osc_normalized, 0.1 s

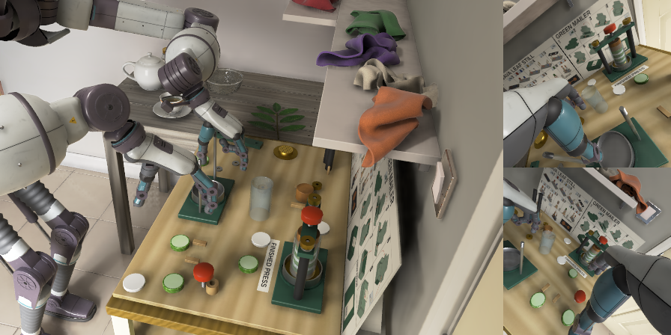R 639 -236 228, 0 0 -100, 96 28 0, 119, tips 21 -14 152, 30 130 154, 6 130 154. L 663 41 147, 2 0 -100, -100 -2 -2, 61, tips 22 -2 154, 22 -112 155, 8 -54 93. Base. Camera 936 -907 841, -16 80 -58, 97 24 6

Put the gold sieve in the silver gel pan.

[0.000, 0.000, 0.000, 0.000, 0.000, 0.000, -1.00, 0.000, 0.000, 0.000, 0.000, 0.000, 0.000, 0.000, 0.000, 0.000, 0.102, 0.076, 0.027, 0.000, 0.000, 0.000, 0.10, 0.001, -0.016, -0.002, 0.000, 0.020, -0.025, 0.000, 0.000, 0.000, 0.000, 0.000, 0.000]
